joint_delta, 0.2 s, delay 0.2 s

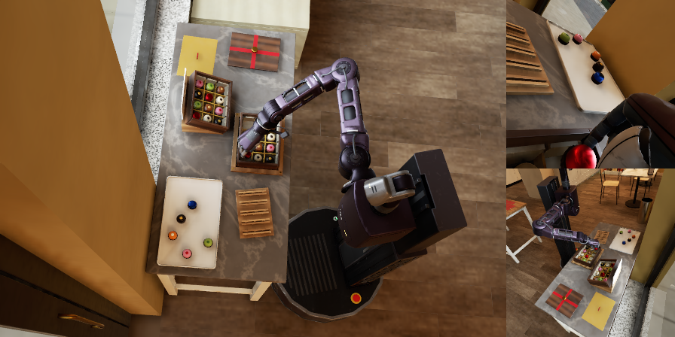R joints 80 105 -102 122 99 -27 -24, 354 -346 883, 11 8 -99, 86 49 14, 13, tips 13 21 105, 13 57 105, 6 37 58, -8 34 52, -17 33 47. Torso joints 626. Base. Camera 610 319 2683, -14 -32 -94, -98 20 8

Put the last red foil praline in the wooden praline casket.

R493492487492498518494487t500505499i501494499m500500500r500500500l500500500 B500500500
